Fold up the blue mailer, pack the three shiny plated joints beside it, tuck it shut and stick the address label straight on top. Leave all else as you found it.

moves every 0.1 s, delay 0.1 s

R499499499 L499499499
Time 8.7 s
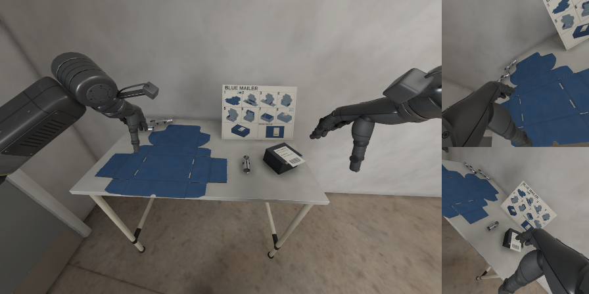C538 R570553319500600500479500598096t515488623i521606624m504606625r487607622l472604602e632524244 L440570349500600500521500402096t515512623i521394624m504394625r487393622l472396602e394556275 E488530

R499496498 L499495498
R500489497501500500500e501493500 L500488497501500500500e505500501
R500480496e502484499 L500479497e510496500
R500473497e501474498 L500473497e512489499
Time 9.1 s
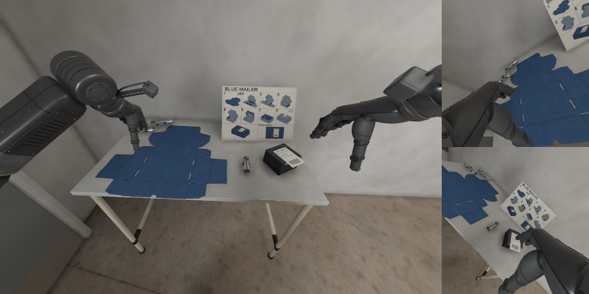C537 R569553321500600501479499598096t515488623i521606624m504606625r487607622l472604602e632527246 L439569351500600501521501402096t515512623i521394624m504394625r487393622l472396602e395561277 E488530

R500470498e498469497 L499470498e513484500
R499473499e498470497 L499474499e511485499
R498476500e499472497 L499477500e510484498
R499478500e499473497 L499479500e508484498
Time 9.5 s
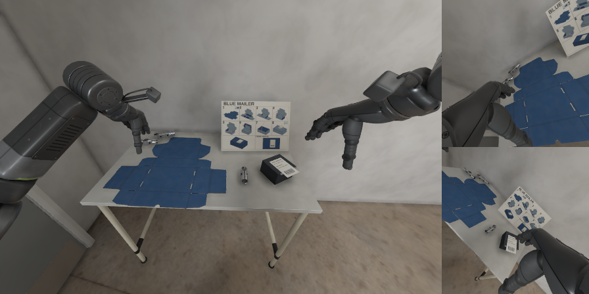C534 R568553326500600500479500598096t515488623i521606624m504606625r487607622l472604602e630524250 L438569356500600501521501402096t515512623i521394624m504394625r487393622l472396602e399564282 E488530

R499479500e499474497 L499479500e508484498
R499481499e500476498 L499482499e508486498
R499479499e499474498 L499481499e509486498
R499481500500500500500e499474499 L499482500500500500500e510487498
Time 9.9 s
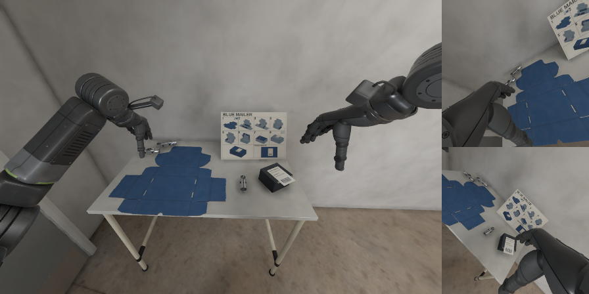C532 R567555331500600500479500598096t515488623i521606624m504606625r487607622l472604602e629523254 L437571361500600501521501402096t515512623i521394624m504394625r487393622l472396602e401568286 E488530

R498487500e500479500 L499488500e509492499
R498494500e500490501 L499496500e508500500
R499499500 Le504504501
hold
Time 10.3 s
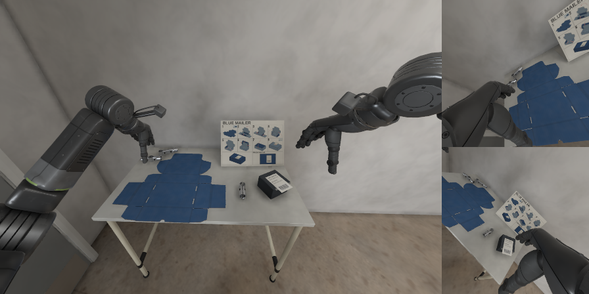C531 R566559334500600500479500598096t515488623i521606624m504606625r487607622l472604602e628524256 L436575364500600500521500402096t515512623i521394624m504394625r487393622l472396602e404573288 E488530

L499498499500500500500
hold
B500501499
B503506496
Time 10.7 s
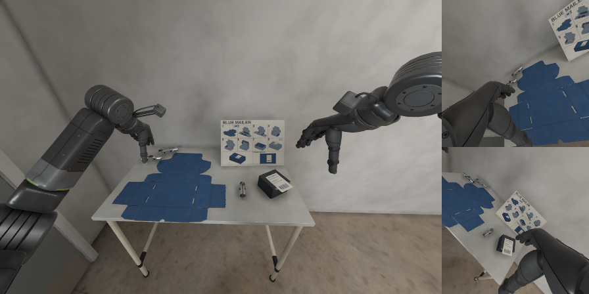C532 R566558334500600500479500598096t515488623i521606624m504606625r487607622l472604602e628524256 L436574363500600500521500402096t515512623i521394624m504394625r487393622l472396602e404572288 E488530

B507515491
B512525485
B517535479
B521544473
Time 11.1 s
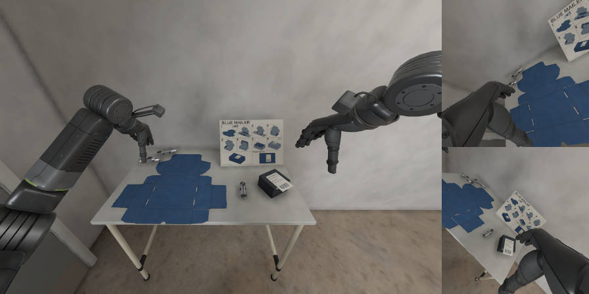C531 R565558334499600500479499598096t515488623i521606624m504606625r487607622l472604602e626523257 L435574363500600500521500402096t515512623i521394624m504394625r487393622l472396602e401573288 E488530

B525551468
B528556464
B530560462
B531562462
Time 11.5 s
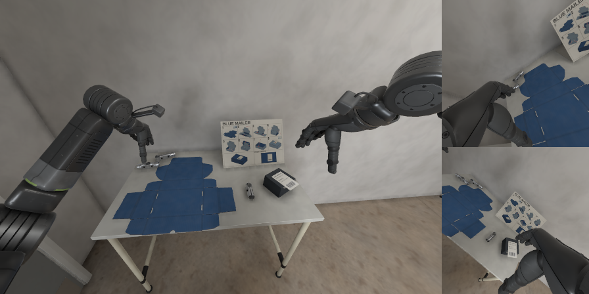C532 R566558334500600500479500598096t515488623i521606624m504606625r487607622l472604602e628524256 L436574363500600500521500402096t515512623i521394624m504394625r487393622l472396602e403572288 E488530

B532563461
B531562461
R499499500 B529559463
B526553466
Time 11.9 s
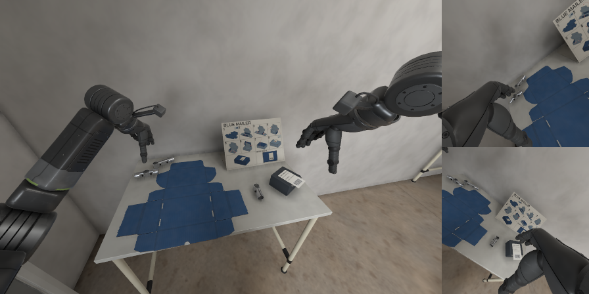C532 R567558334500600500479500598096t515488623i521606624m504606625r487607622l472604602e629524256 L436575363500600500521500402096t515512623i521394624m504394625r487393622l472396602e405572288 E488530

B524548470
B520541474
B515532481
B511523486
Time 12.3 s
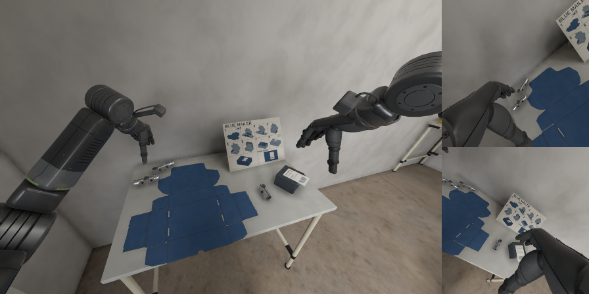C532 R567558333500600500479500598096t515488623i521606624m504606625r487607622l472604602e629524256 L436575363500600500521500402096t515512623i521394624m504394625r487393622l472396602e405572288 E488530

B506512492
hold
hold
hold
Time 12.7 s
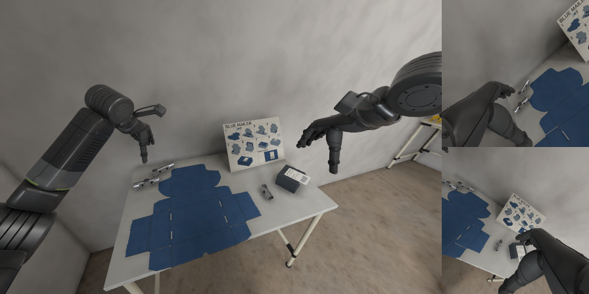C532 R567558333500600500479500598096t515488623i521606624m504606625r487607622l472604602e629524256 L436574363500600500521500402096t515512623i521394624m504394625r487393622l472396602e404572288 E488530

hold
hold
hold
L499499499
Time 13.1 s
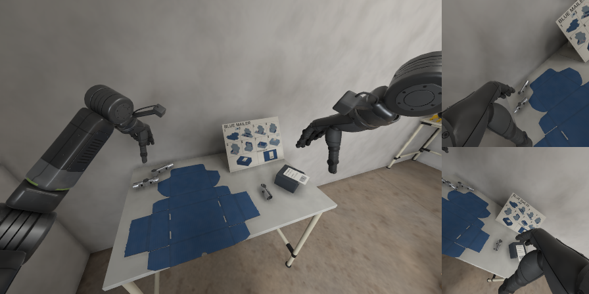C532 R566558334500600500479500598096t515488623i521606624m504606625r487607622l472604602e628524256 L436574363500600500521500402096t515512623i521394624m504394625r487393622l472396602e404572288 E488530

hold
hold
hold
E501502
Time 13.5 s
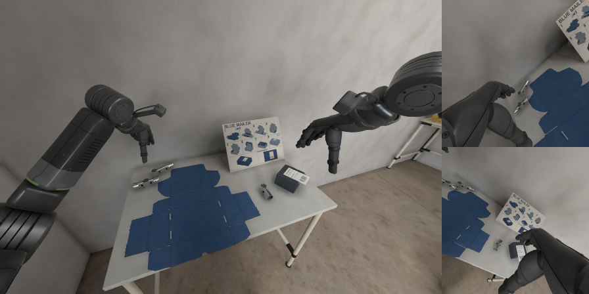C532 R566558334500600500479500598096t515488623i521606624m504606625r487607622l472604602e628524256 L436574363500600500521500402096t515512623i521394624m504394625r487393622l472396602e404572288 E488530

E509519
E522547
E536576
E544591
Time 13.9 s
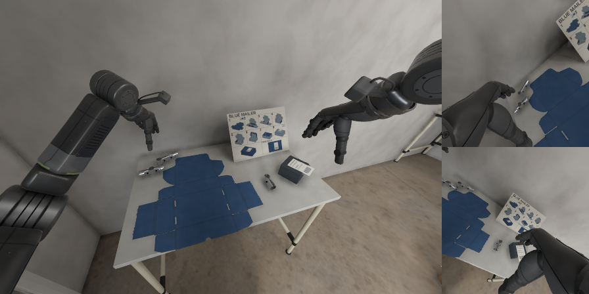C540 R573555330500600500486500599096t515488623i521606624m504606625r487607622l472604602e630521248 L446571369500600500515500401096t515512623i521394624m504394625r487393622l472396602e408569296 E492538

E540583
E527556
hold
hold
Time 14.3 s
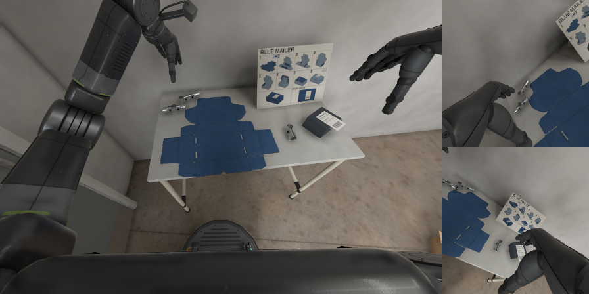C557 R587550322500600500500500600096t515488623i521606624m504606625r487607622l472604602e631515234 L466566378500600500501500400096t515512623i521394624m504394625r487393622l472396602e418564311 E500555

hold
hold
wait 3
Rt518509502i501507497m500503500r500501500
Rt548539497i502520490m500516497r499508497l499502499
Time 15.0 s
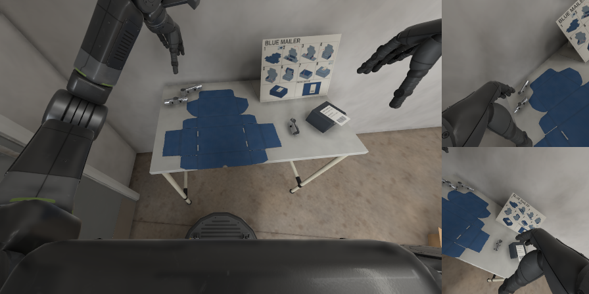C557 R587549322500600500500500600096t527493625i522609623m504609625r487608621l472604602e631515233 L466566379500600500500500400096t515512623i521394624m504394625r487393622l472396602e418564312 E500555

Rt558569479i504529482m500529491r498521491l496506496
Rt534586459i505530476m500536482r497525486l492512490
Rt496576457m501528481r496525482l491514488
Rt481546472m501514489r497516487l492513487
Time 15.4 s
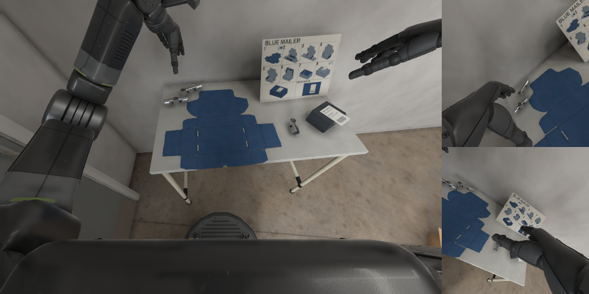C557 R587549322500600500500500600046t576582587i526639602m504647608r484635607l465615595e631515233 L466566379500600500500500400096t515512623i521394624m504394625r487393622l472396602e418564312 E500555

Rt482520489m500507493r498510490
Rt489507498m500503497
Rr500502498
Rt497502499l500501499 Lt517491502i501493497m500497500
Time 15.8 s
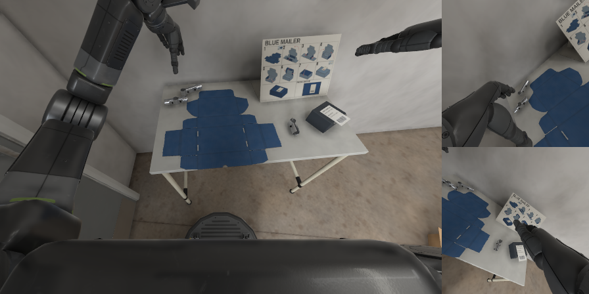C557 R587549322500600500500500600029t557603576i527640601m504654602r482645597l460623586e631515233 L466566379500600500500500400096t515512623i521394624m504394625r487393622l472396602e418564312 E500555

Lt548461497i502480490m500484497r499493498l499498499
Rt499501499 Lt558432479i504471482m500471491r498479491l496494496
Lt535414459i505470476m500463482r497474486l492488490
Lt497424456m500472481r496474481l491486488
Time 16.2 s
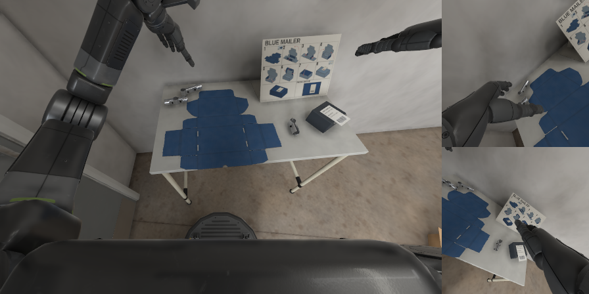C557 R587549322500600500500500600028t556604575i527640601m504654602r482645598l460623585e631515233 L466566379500600500500500400056t579431595i526363604m504356612r485369610l466388597e418564312 E500555

Rt501500500 Lt481453471l492487487
Lt484480487i500497496r499494495l496495495
Rt501500500 Lt491494498i501502502m501507507r500501502l498498497
Rt499500500 Lt493506509i502508508m501547524r501523515l501509507
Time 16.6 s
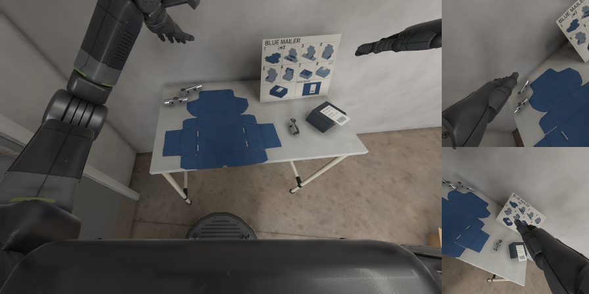C557 R587549322500600500500500600029t557603574i527640601m504654602r482645598l460623585e631515233 L466566379500600500500500400028t560399575i526361603m504350605r483359602l461380588e418564312 E500555

Lt489514516i503517513m501596505r504577514l506545517
Rt499500500 Lt481519516i502523514m501597456r507598474l515577495
Lt479516510i501516509m500555438r506570442l515568460
Lt487510505i500508504r503524448l518530455
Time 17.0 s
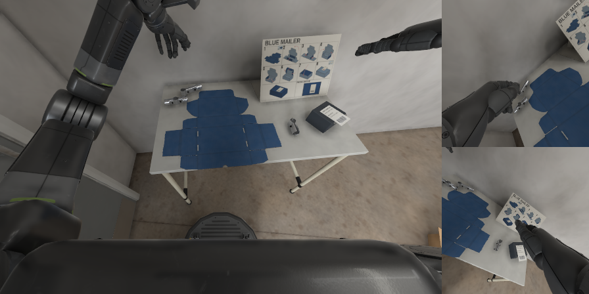C557 R587549322500600500500500600029t555604574i527640601m504654602r482645598l460623585e631515233 L466566379500600500500500400000t539417594i529386620m505460578r490462583l475459583e418564312 E500555

Lt493502499i500505502m500500487l504504472
Lt499502500m500500496r500499494l499500490
Li500502500r500500498
R498499499500500501500 Lr500499498l500499498
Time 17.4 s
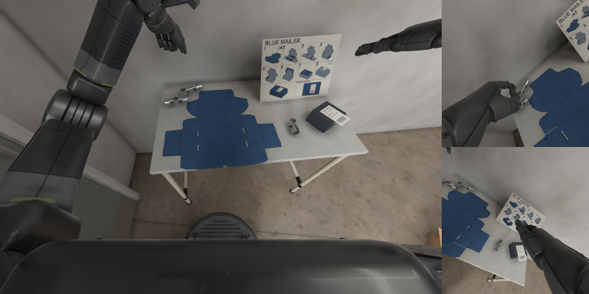C557 R587549322500600500500500600029t555604574i527640601m504654602r482645598l460623585e631515233 L466566379500600500500500400000t533421595i529390621m505460564r490463559l478463555e418564312 E500555

R495500500500501505500 Lt500501500
R492502502500501510500e503507500 Lt499500500
R488503504500502516500e504510500
R485502506499503522500e506514501
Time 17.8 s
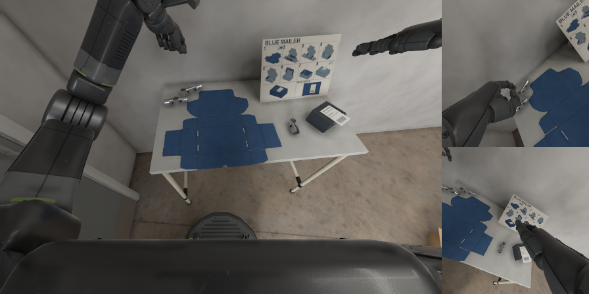C557 R584550323486599500501500600029t555604574i527640601m504654602r482645598l460623585e632518233 L466566379500600500500500400000t533422595i529390621m505460564r490462558l478462554e419564312 E500555

R482500508499504528500e508519502
R480498510499505534500i500503496e509524502
R480494513498507539500e509527502
R481488517497509544500e509530504
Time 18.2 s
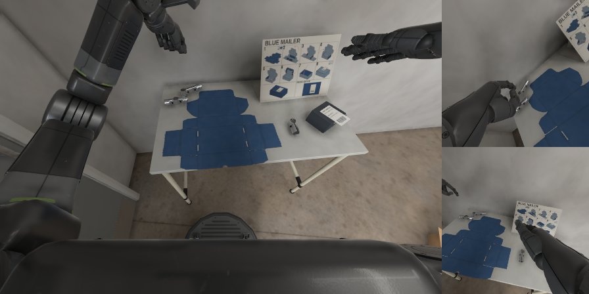C557 R575549328444583501508504600029t555604574i526641601m504654602r482645598l460623585e636527234 L466566379500600500500500400000t533422595i529390621m505460564r490462558l478462554e418564312 E500555

R486483522496512549500e508534506
R493479528494514554500e507537509
R504479534491516557500e506541511
R516482539489518559500e505541512
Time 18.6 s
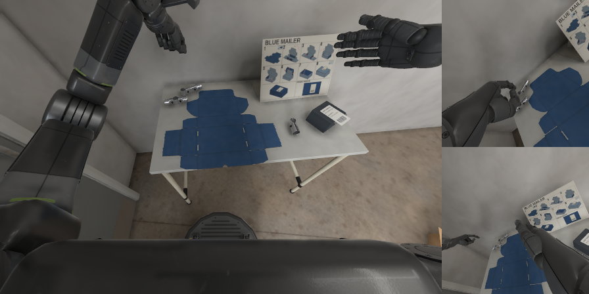C557 R572538342402513514517527595029t555604574i526641601m505654602r482645598l460623585e639542238 L466566379500600500500500400000t533422595i529390621m505460564r490462558l478462554e418564312 E500555

R527490545486520562500e501543514
R537504550482521563500e498544518
R546524554477523563500e495545519
R547546555473524563500e491545523
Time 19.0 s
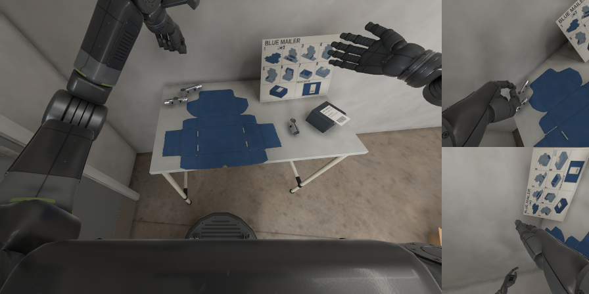C557 R590541364435442550503563578029t555604574i526641601m505654602r482645598l460623585e638560245 L466566379500600500500500400000t533422595i529390621m505460564r490462558l478462554e418564312 E500555

R542572553469524562500e488544525
R530597547464524559500e484542527
R513620536459524556500e480541529
R492631521456523551500e477537530
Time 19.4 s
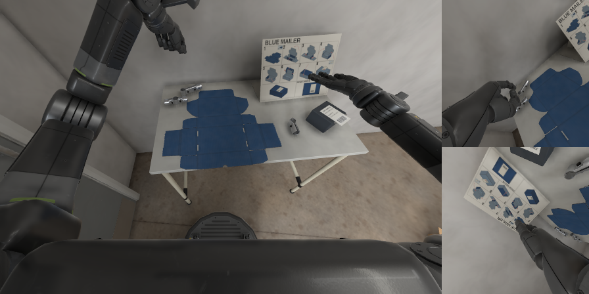C557 R603577383501449586466581548029t555604574i526641601m505654602r482645598l460623585e631578255 L466566379500600500500500400000t533422595i529390621m505460564r490462558l478462554e418564311 E500555

R483618510457523544500e476529532
R489580504462524540500
R502535498469528543500
R505520495471531542500
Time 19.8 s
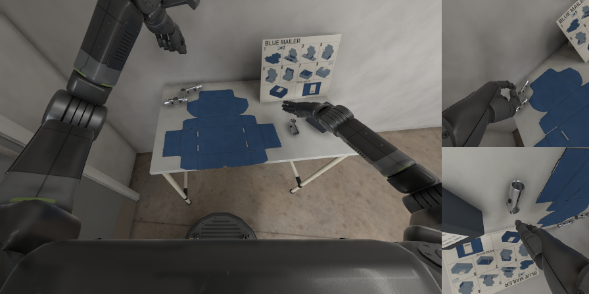C557 R602615386545514588430566526029t555604574i526641600m505654602r483645598l460623585e623587267 L466566379500600500500500400000t533422595i529390621m505460564r490462558l478462554e418564311 E500555

R496530497469530535500e482499534
R484540499468526528500e476497542
R477534497469523522500e474494542
R472523493470521519500e473491539
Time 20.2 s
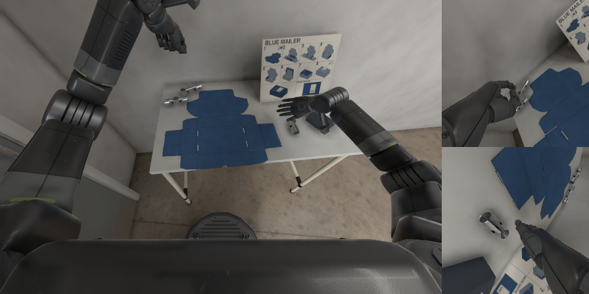C557 R597631383555568548417545532029t555604574i526641600m505654602r483645598l460623585e615586282 L466566378500600500500500400000t533422595i529390621m505460564r490462558l478462554e418564311 E500555

R470510490472519516500e474487536
R470500489474517513500e474484533
R472494489477515510500e476483529
R475489489479513508500e477483525
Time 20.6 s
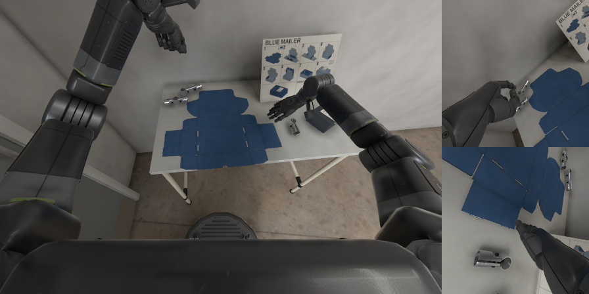C557 R585634378547588505417542537029t555604574i526641600m505654602r483645598l460623585e605580295 L466566378500600500500500400000t533422595i529390621m505460564r490462558l478462554e418564311 E500555

R478486490482512506500e479484522
R480483492484510504500e480484519
R483484492487509503500e484486515
R487484494490507502500e487488512
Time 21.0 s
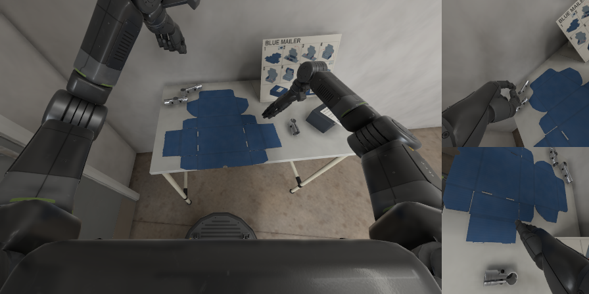C557 R577628373539589478419545539029t555604574i526641600m505654602r483645598l460623585e598573303 L466566378500600500500500400000t533422595i529390621m505460564r490462558l478462554e419564311 E500555

R490487495493505502500e490491509
R493491496495503501500
hold
R499497498499501500500
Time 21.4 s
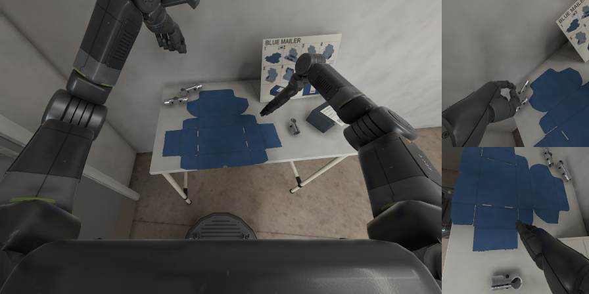C557 R574625371536588469421547539029t555604574i526641600m505654602r483645598l460623585e595571305 L466566378500600500500500400000t533422595i529390621m505460564r490462558l478462554e419564311 E500555

hold
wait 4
R499498499
R499498498
hold
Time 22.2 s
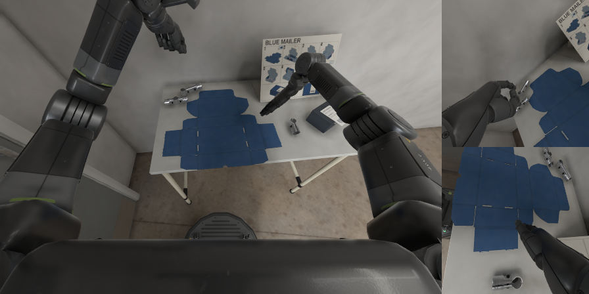C557 R574624371536588468421547540029t555604574i526641600m505654602r483645598l460623585e595571305 L466566378500600500500500400000t533422595i529390621m505460564r490462558l478462554e419564311 E500555

hold
hold
R499508499 L488518492500507500500
R499516499500499500500 L476536486499515500500
R499514499 L468547483499518500500
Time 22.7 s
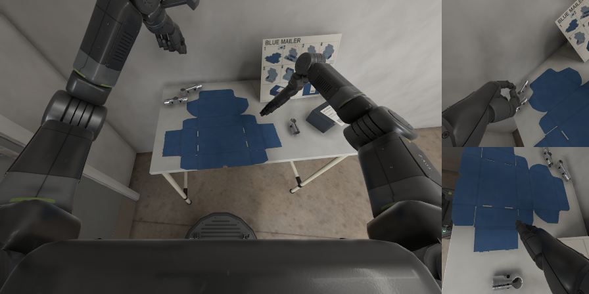C557 R573627371536588469421547540029t555604574i526641600m505654602r482645598l460623585e594572305 L463571376500600500494500400000t533422595i529390621m505460564r490462558l478462554e412570307 E500555

L468546482499518500500
R499499499501500500500 L470546482499518500500
L470546482499518501500
L471545483499518501500
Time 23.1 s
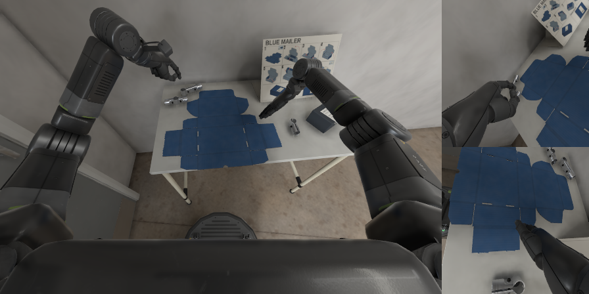C557 R574629371536588469421547539029t555604574i526641600m505654602r482645598l460623585e594573305 L451590370499600499468498405000t533422595i529390621m505460564r490462558l478462554e398582294 E500555

L471546483499518500500
L472547485499518500500
L474549487499518500500
L479550494499518501500
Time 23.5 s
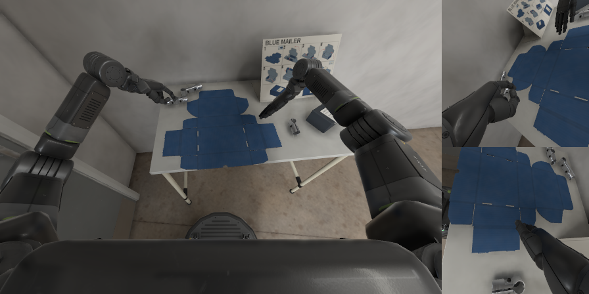C557 R574629371536588469421546539029t555604574i526641600m505654602r482645598l460623585e594573305 L439610364498600498445497417000t533422595i529390621m505460564r490462558l478462554e389588281 E500555

L484553502499517501500
R501499499 L492554511499516501500
L496550515499514500500
L500530511500508500500
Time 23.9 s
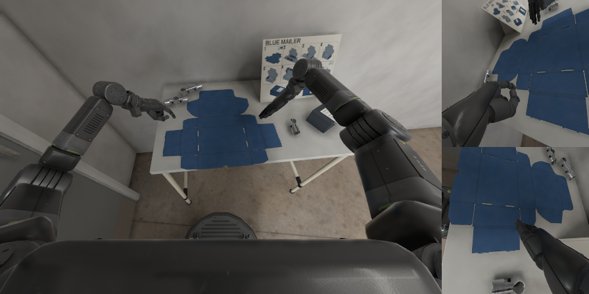C557 R574629372536588469421547539029t555604574i526641600m505654602r483645598l460623585e594573305 L434632366497600496427495432000t533422595i529390621m505460564r490462558l478462554e393593281 E500555

L500510503
L500499499
hold
R500501499 L501500499
